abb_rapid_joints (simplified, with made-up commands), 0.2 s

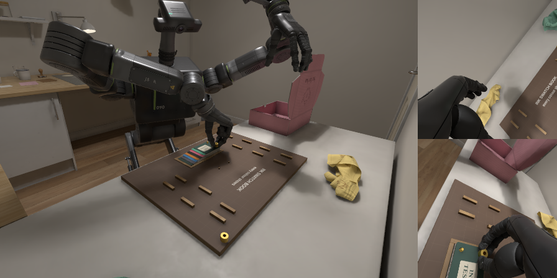R joints 137 21 -114 105 131 -38 -29, 451 57 806, 0 -1 -100, -6 100 -1, 7, tips 15 36 124, 24 58 125, 7 57 125, -10 41 57, -21 41 52. L joints 148 45 -85 94 93 -97 50, 542 209 1068, 0 0 -100, -100 0 0, 96, tips 15 12 123, 21 -106 124, 4 -106 125, -13 -107 122, -28 -104 102. Torso joints 95. Camera 1016 -289 1121, -79 44 -42, 47 88 4
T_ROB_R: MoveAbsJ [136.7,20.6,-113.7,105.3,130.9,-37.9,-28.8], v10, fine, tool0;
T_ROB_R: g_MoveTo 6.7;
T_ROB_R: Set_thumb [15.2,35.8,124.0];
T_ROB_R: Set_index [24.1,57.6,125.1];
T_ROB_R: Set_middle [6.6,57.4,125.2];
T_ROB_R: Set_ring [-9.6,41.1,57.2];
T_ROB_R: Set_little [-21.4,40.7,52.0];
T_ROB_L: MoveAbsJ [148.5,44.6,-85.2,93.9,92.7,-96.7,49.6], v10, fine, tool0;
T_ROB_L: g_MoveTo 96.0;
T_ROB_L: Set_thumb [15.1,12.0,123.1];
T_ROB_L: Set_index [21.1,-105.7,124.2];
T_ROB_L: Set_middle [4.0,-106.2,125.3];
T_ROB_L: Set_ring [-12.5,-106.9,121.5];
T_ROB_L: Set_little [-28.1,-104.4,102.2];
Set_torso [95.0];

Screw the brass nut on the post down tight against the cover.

T_ROB_R: MoveAbsJ [152.3,13.8,-128.3,113.5,124.8,-19.4,2.3], v400, fine, tool0;
T_ROB_R: g_MoveTo 0.0;
T_ROB_R: Set_thumb [16.5,50.0,119.2];
T_ROB_R: Set_index [22.7,52.0,123.4];
T_ROB_R: Set_middle [6.3,51.1,122.5];
T_ROB_R: Set_ring [-10.6,42.1,56.3];
T_ROB_R: Set_little [-21.4,41.6,51.1];
T_ROB_L: MoveAbsJ [148.5,44.6,-85.2,93.8,92.7,-96.8,49.5], v10, fine, tool0;
